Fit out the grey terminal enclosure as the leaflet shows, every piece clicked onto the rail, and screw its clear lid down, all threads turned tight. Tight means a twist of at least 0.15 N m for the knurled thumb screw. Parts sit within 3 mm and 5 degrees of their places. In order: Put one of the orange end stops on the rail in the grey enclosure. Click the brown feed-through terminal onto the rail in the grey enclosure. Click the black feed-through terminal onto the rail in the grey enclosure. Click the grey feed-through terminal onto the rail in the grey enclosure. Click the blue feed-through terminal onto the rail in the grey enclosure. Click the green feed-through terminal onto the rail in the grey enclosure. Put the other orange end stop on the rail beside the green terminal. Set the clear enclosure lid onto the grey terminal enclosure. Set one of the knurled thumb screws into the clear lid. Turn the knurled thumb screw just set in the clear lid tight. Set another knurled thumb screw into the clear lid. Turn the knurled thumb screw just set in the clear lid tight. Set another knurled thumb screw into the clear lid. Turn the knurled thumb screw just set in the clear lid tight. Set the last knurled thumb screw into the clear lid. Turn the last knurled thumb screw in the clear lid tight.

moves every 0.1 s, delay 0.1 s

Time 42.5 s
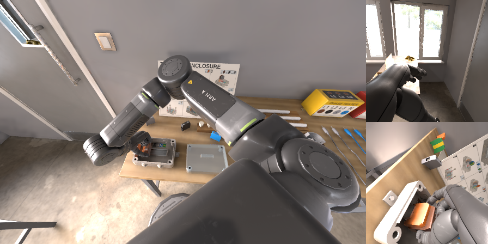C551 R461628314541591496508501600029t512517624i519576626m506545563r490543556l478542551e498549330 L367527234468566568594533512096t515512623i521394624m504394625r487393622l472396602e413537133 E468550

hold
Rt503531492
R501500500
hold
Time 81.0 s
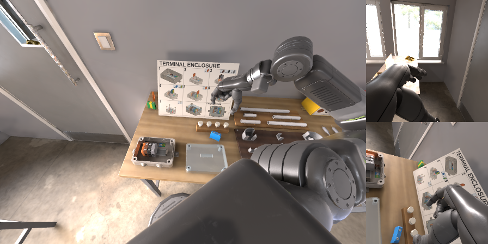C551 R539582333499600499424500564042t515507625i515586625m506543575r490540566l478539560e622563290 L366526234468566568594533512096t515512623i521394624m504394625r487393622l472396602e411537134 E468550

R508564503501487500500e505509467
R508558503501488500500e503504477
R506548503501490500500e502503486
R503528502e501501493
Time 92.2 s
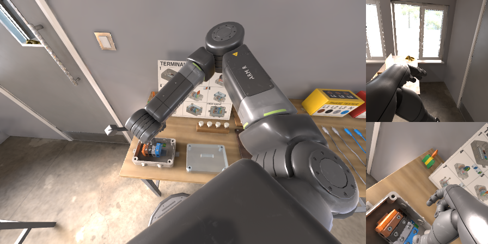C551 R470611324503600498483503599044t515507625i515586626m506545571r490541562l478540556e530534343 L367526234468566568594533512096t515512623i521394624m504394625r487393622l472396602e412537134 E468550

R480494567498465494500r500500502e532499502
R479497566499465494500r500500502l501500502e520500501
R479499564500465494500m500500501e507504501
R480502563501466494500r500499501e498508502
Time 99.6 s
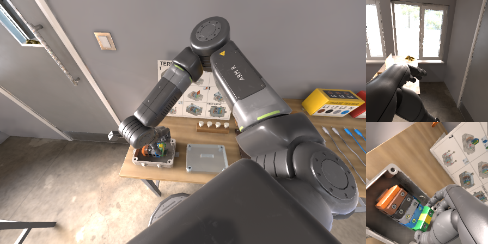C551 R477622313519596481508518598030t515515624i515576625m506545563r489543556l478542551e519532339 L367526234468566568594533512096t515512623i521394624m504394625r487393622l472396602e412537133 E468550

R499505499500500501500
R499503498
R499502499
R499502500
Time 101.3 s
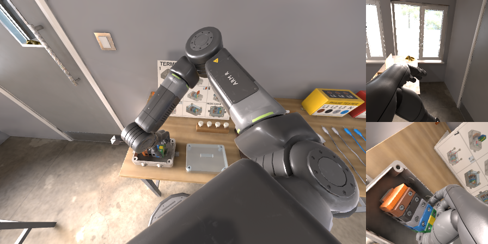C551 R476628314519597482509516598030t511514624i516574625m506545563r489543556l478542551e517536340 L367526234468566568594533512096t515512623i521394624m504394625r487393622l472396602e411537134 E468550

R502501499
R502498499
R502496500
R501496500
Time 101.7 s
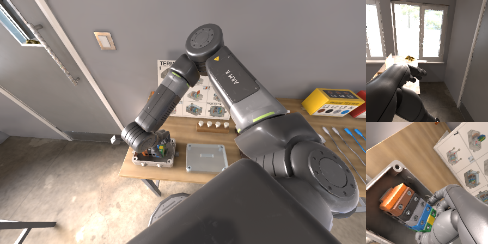C551 R477627313519597482508517598030t513514624i517575625m506545563r489543556l478542551e517534339 L367526234468566568594533512096t515512623i521394624m504394625r487393622l472396602e412537134 E468550

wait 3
R500496501
Rt502533492
hold
hold
R501497500t501517497i500483496
R501498501t500500499i500499500
Rt500499500i500501500
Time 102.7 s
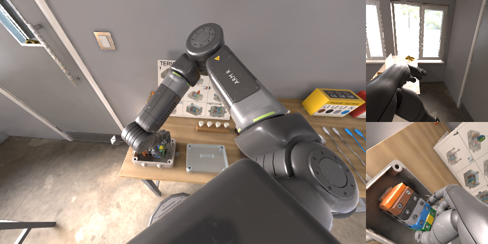C551 R477627313519597482508517598030t514515625i518576626m506545563r489543556l478542551e517534339 L367526234468566568594533512096t515512623i521394624m504394625r487393622l472396602e412537133 E468550

Rt500498500i500501500
R501499500t500499500i500501500
R501497500t500498500i500502500
R501482501t500493500i499509500m500499504r500498504l501498502
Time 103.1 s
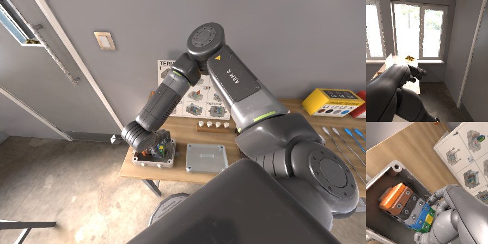C551 R477626313519596481508517598034t514512624i518578626m506545563r489543556l478542551e518534339 L367526234468566568594533512096t515512623i521394624m504394625r487393622l472396602e412537134 E468550

R500464503t501495500i498510500m500500506r500499503l500499503
R498448509501499500500i498506500m500500506r500498507l501498506e517465495
R497441515503497499500t501500500i499500500m500500506r500500504l500499504e519461492
R494441525504496499500i499497500m500499505r500500504e522465492
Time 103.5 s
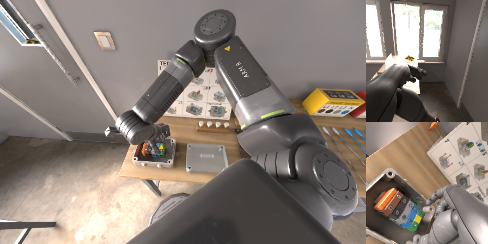C551 R477614314519597482508517598044t515507624i516588626m506544568r490542560l478540554e523526338 L367526234468566568594533512096t515512623i521394624m504394625r487393622l472396602e412537133 E468550

R491448533504496499500t500501500m500499504r500500502l500500502e522474494
R488461545504497500500r500500502e518484496
R485474555504497500500m500500501r500500502l501500502
R483488561505496500500m500500501
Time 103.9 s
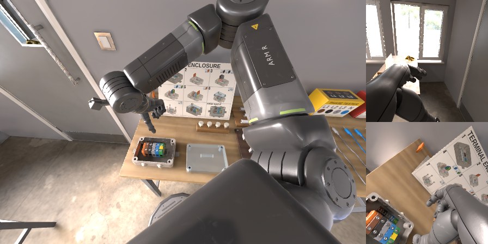C551 R473592327520597489503511599041t515508624i515585626m506543573r490541564l478540558e531514336 L367526234468566568594533512096t515512623i521394624m504394625r487393622l472396602e412537134 E468550

R482496563505496500500r500499501l501500501
R483501564505497500500e495510504
R483501564505497501500r500499501e492509503
R482501563505496501500e489511503
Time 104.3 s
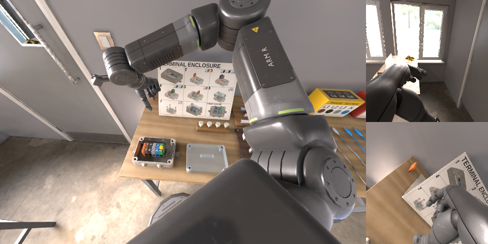C551 R466589352521598495498505600041t515508624i515585626m506543574r490541565l479539559e532517337 L367526234468566568594533512096t515512623i521394624m504394625r487393622l472396602e412537133 E468550

R482502563505496501500e486515503
R483503563506496501500e482516502
R483504563506496501500
R483511561506496501500
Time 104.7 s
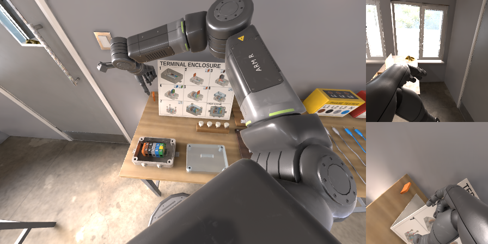C551 R459589378521598502493499600041t515508624i515585626m506543574r490540566l479540559e527522338 L367526234468566568594533512096t515512623i521394624m504394625r487393622l472396602e412537133 E468550

R483523557505496501500
R485536549505496501500
R488546539505496501500
R492549528505497501500
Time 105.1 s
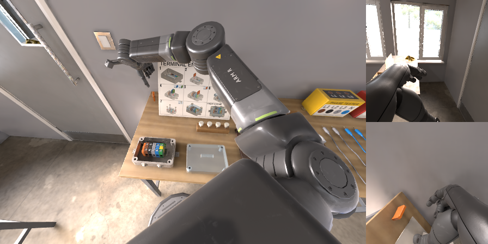C551 R452597402520598509488493599041t515508624i515585626m506543574r490540566l479540559e516535338 L367526234468566568594533512096t515512623i521394624m504394625r487393622l472396602e412537133 E468550

R494545519505497501500
R496528509
R498512502
hold
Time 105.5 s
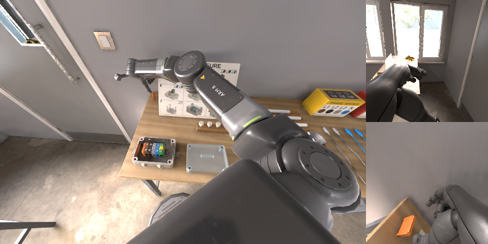C551 R450613411519597515484488598041t515508624i515585626m506543574r490540566l479540559e509550337 L367526234468566567594533512096t515512623i521394624m504394625r487393622l472396602e412537133 E468550

hold
R501500500
R503507501t500502500i500499500
R505518501501500501500t500510500i500491500m500500498r500500498l500500499
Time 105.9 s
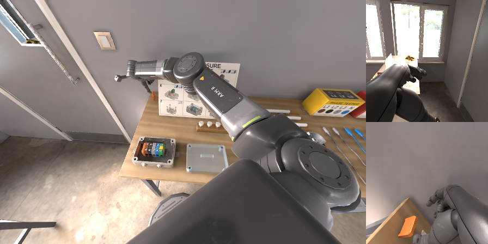C551 R449614411519597516484487598041t515508624i515585626m506543574r490540566l479540559e509550337 L367526234468566568594533512096t515512623i521394624m504394625r487393622l472396602e412537133 E468550

R507527501t500503500i500498500m499500500r501500500l500499500
R507528501t500498500i500502500m500500501
R506523502m500500501r500500501
R505517501
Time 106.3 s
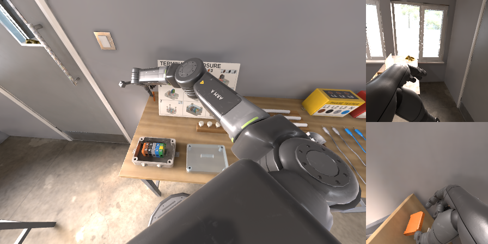C551 R451623411518597517484486598035t515512624i515582626m506543574r491540566l478539559e510555337 L367526234468566568594533512096t515512623i521394624m504394625r487393622l472396602e412537133 E468550

R503511501
hold
hold
hold
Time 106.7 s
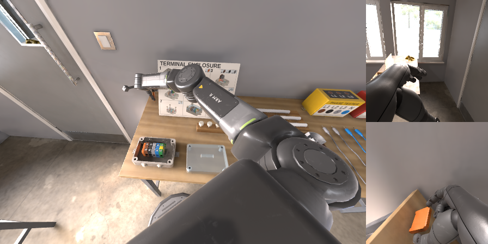C551 R453628412518597517484486598040t515509624i515585626m506543574r490540566l478539559e510559337 L367526234468566568594533512096t515512623i521394624m504394625r487393622l472396602e412537133 E468550

hold
hold
R501499500
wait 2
Rt500504500i500499500
R501499500t500506500i500497500
hold
Rt500504500i500497500
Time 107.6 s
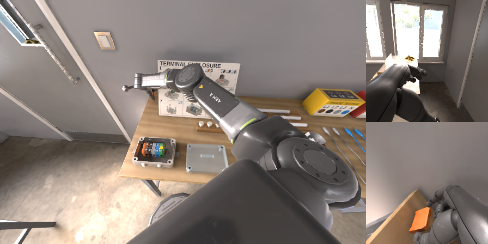C551 R452628411518597517484486598036t515513624i515583626m506543574r490540566l478539559e510558337 L367526234468566568594533512096t515512623i521394624m504394625r487393622l472396602e412537133 E468550

Rt500503500i500496500
Rt500503500
Rt500503500i500495500
Rt500504500i500495500
Rt500499500i500497500
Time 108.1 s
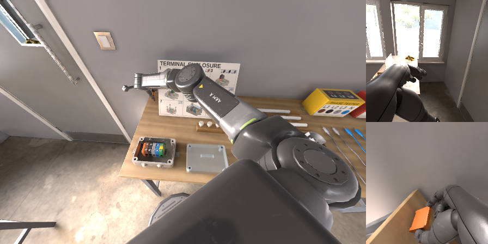C551 R452628412518597517484486598029t515517625i515578626m506543574r490540566l478539559e510558337 L367526234468566568594533512096t515512623i521394624m504394625r487393622l472396602e412537133 E468550

Rt501506499i501493499m500500499r500500499
Rt501514497i501486497m500500497r500500497l501501498
Rt502520496i502482496
R501497500m500500497r500500497l501501497
R498482499t501520496i502481496m500500497r500500497
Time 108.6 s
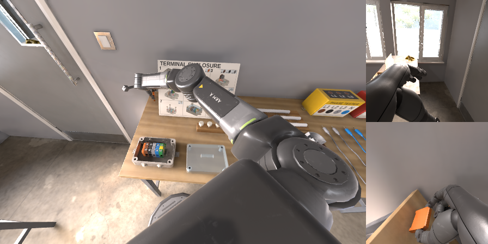C551 R453628412518597517484486598027t515518624i515576625m506543572r490540564l479539558e510558337 L367526234468566568594533512096t515512623i521394624m504394625r487393622l472396602e412537133 E468550

R496463498m500500497l500500498
R497447497500499500500m500500497r500500497l500500498
R501439495500498500500
R505434494499497500500m500500497r500501497l500501498
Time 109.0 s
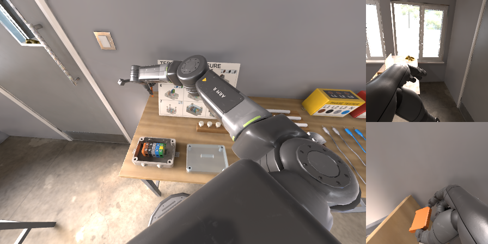C551 R451616411518597517484486598027t515518624i515575625m506544568r490540561l479540555e512551338 L367526234468566568594533512096t515512623i521394624m504394625r487393622l472396602e412537133 E468550

R508434495499497500500e519459502
R509435495m500500497r500501498l500501498
R509436494500498500500
R512438490500497500500m500501498r500501498l500501498
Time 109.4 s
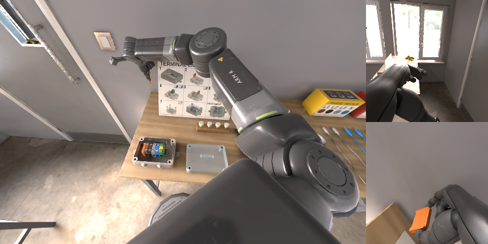C551 R453589408517597518480486597027t515518624i515575625m506544565r490541558l478541553e520535340 L367526234468566568594533512096t515512623i521394624m504394625r487393622l472396602e412537133 E468550

R519441486500497500500e527467497
R530454476499498500500e541468497
R540468467499498500500m500501499r499501499e553475498
R547483460499498500500e560482497
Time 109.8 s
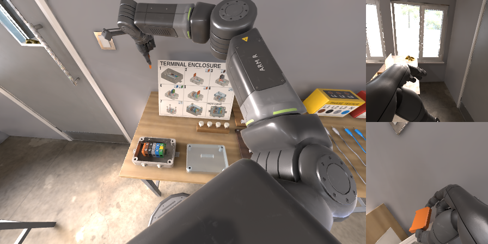C551 R461565402517597518476486596027t515518624i515575625m506545564r490542556l478542551e533521339 L367526234468566568594533512096t515512623i521394624m504394625r487393622l472396602e412537133 E468550

R549494457499498500500e561490495
R550500456499498500500e559496493
R549502457499497500500e557500490
R548508458
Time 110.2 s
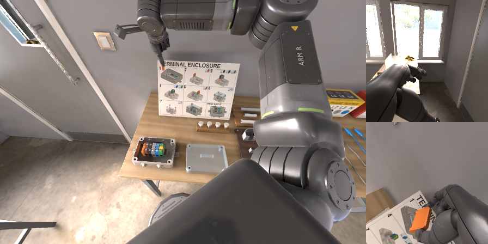C551 R480561385515597519473485595027t515518624i515575625m506545563r490542556l478542551e557516337 L367526234468566568594533512096t515512623i521394624m504394625r487393622l472396602e412537133 E468550

R545517460499498499500
R538533466499498499500
R530548475499498499500e531523496
R520559483499498499500e520525500
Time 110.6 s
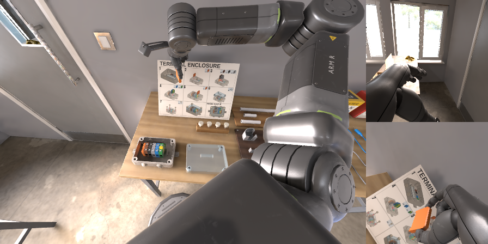C551 R498567368515597520470485594027t515518624i515575625m506545563r490542556l478542551e577521333 L367526234468566568594533512096t515512623i521394624m504394625r487393622l472396602e412537133 E468550

R512561489499497500500e511526503
R508556493e505523504
R506546495499498500500e503516503
R504528497e501511502
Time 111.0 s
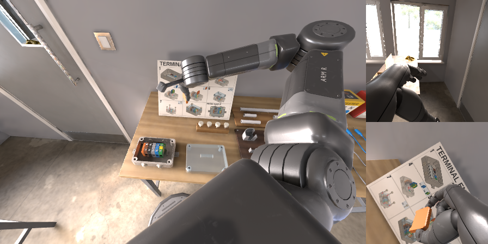C551 R504591362514597520467486593027t515518624i515575625m506545563r490542556l478542551e583531334 L367526234468566568594533512096t515512623i521394624m504394625r487393622l472396602e412537133 E468550

R501509499
hold
hold
hold
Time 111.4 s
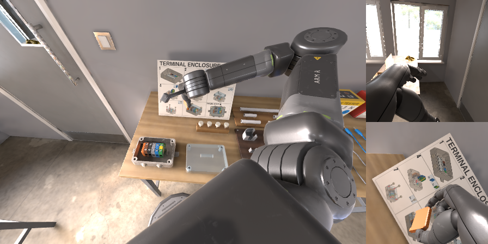C551 R505598361514597520466486593027t515518624i515575625m506545563r490542556l478542551e584534334 L367526234468566568594533512096t515512623i521394624m504394625r487393622l472396602e412537133 E468550

hold
hold
R499501503
hold
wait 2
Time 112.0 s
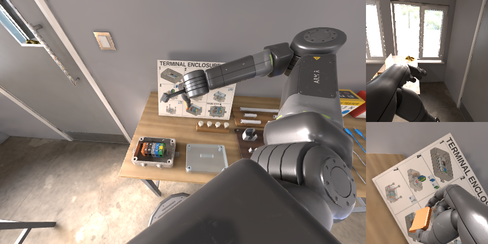C551 R505598362514597520466486593027t515518624i515575625m506545563r490542556l478542551e583534334 L367526234468566568594533512096t515512623i521394624m504394625r487393622l472396602e412537133 E468550

hold
B500505496
B499513490
B498523483
B498532477
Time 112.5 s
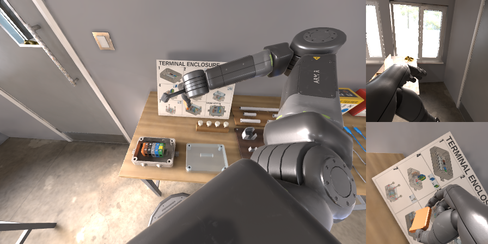C551 R505598361514597519466486593027t515518624i515575625m506545563r490542556l478542551e582534333 L367525233467566567593533512096t515512623i521394624m504394625r487393622l472396602e410537132 E468550

B498540471
B498547466
B497553461
B497557458
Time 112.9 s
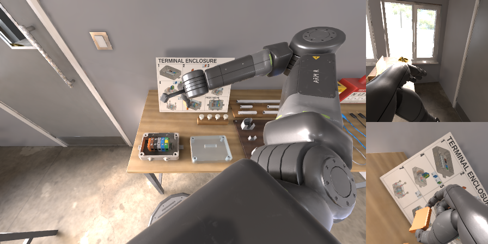C551 R504598361514597520465486593027t515518624i515575625m506545563r490542556l478542551e582534334 L366526233468566568594533513096t515512623i521394624m504394625r487393622l472396602e411537133 E468550

B497560456
B498561455
B498562454
B498560456
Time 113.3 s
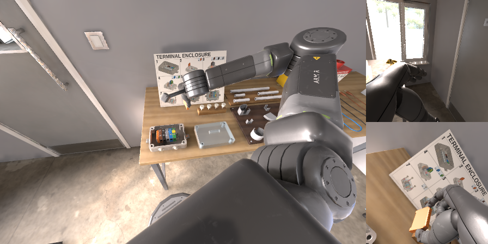C551 R505598362514597520466486593027t515518624i515575625m506545563r490542556l478542551e583534334 L367526234468566568594533512096t515512623i521394624m504394625r487393622l472396602e411537134 E468550

R499500502 B498557458
B498552461
B497547465
B497539471
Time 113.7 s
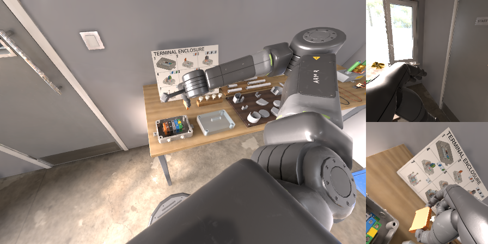C551 R505598362515597520466486593027t515518624i515575625m506545563r490542556l478542551e584534335 L367526234468566568594533512096t515512623i521394624m504394625r487393622l472396602e412537134 E468550

B498531477
B499522483
R502501503 B499514490
hold
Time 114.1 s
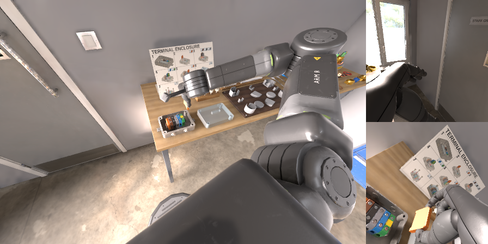C551 R505598362514597520466486593027t515518624i515575625m506545563r490542556l478542551e585534335 L367526234468566568594533512096t515512623i521394624m504394625r487393622l472396602e412537135 E468550

hold
hold
hold
hold
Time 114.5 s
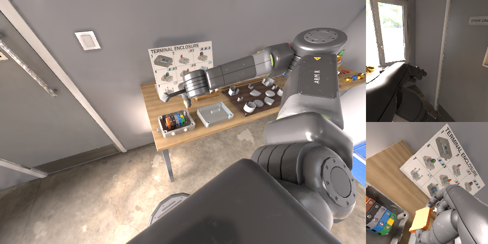C551 R505598362514597520466486593027t515518624i515575625m506545563r490542556l478542551e583534334 L367526234468566568594533512096t515512623i521394624m504394625r487393622l472396602e411537133 E468550

R495510498
R493521497 L499500501
R495530499500499499500e489515508
R498531501e493520507
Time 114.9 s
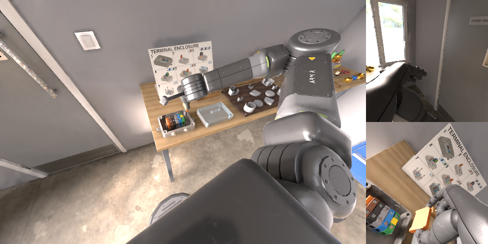C551 R504602361514597520466486593027t515518624i515575625m506545563r490542556l478542551e581535336 L367526234468566568594533512096t515512623i521394624m504394625r487393622l472396602e412537134 E468550

R499521501
R499507501
hold
hold
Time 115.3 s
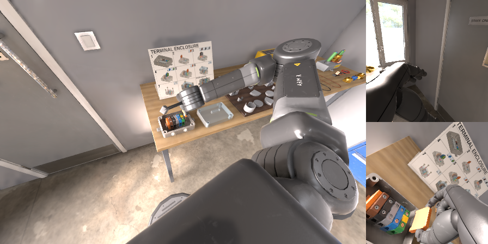C551 R503611360515597520465486593027t515518624i515575625m506545563r490542556l478542551e579541338 L367526234468566568594533512096t515512623i521394624m504394625r487393622l472396602e411537133 E468550

hold
hold
R501508501499499501500
R500516500498498502500
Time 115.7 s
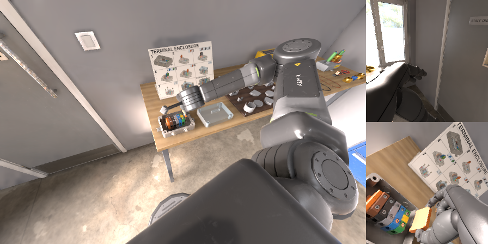C551 R503611361515597520465486593027t515518624i515575625m506545563r490542556l478542551e579540338 L367526234468566568594533512096t515512623i521394624m504394625r487393622l472396602e412537133 E468550

R500519500497498503500
R498516500498499504500
R498514501499500503500
R499513501
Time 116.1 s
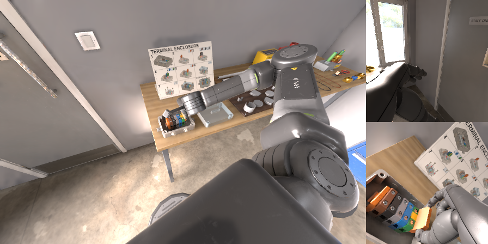C551 R502618360510598517463488592027t515518624i515575625m506545563r490542556l478542551e580544338 L367526234468566568594533512096t515512623i521394624m504394625r487393622l472396602e412537133 E468550

R498513501500500499500
R498513501501500497500
R498511501501500497500e491508504
R499509500501500497500e493509503
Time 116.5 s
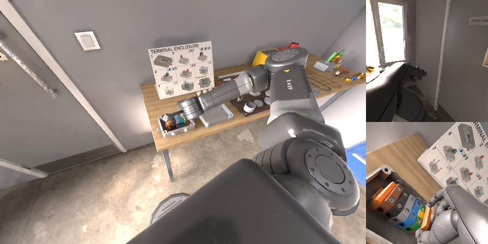C551 R502623360512598518463488592027t514518624i515575625m506545563r490542556l478542551e578546339 L367526234468566568594533512096t515512623i521394624m504394625r487393622l472396602e411537133 E468550

R500507499e497509501
R500504499e499503501
Re501500500
R500503500
